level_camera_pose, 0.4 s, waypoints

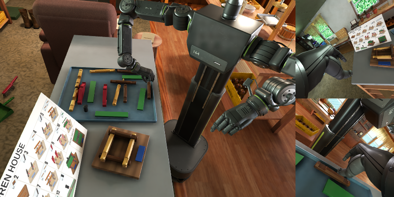R 95 778 889, 33 94 -3, 94 -33 -6, 15, tips 13 20 104, 13 59 105, 5 36 62, -8 34 56, -18 33 50. L 276 486 357, -29 96 -1, 83 25 49, 18, tips 13 -18 104, 13 -61 105, 5 -37 62, -8 -34 56, -18 -33 50. Base. Camera 861, 8 72 69, 99 -11 0
R524695472533594497594467494015t500500500i500500500m500500500r500500500l500500500 L569621339471596499583525549018t500500500i500500500m500500500r500500500l500500500 B500500500

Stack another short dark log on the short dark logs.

R523708475532595501595468500015r500499499 L569622339472596499583525549018t500499500i499500500
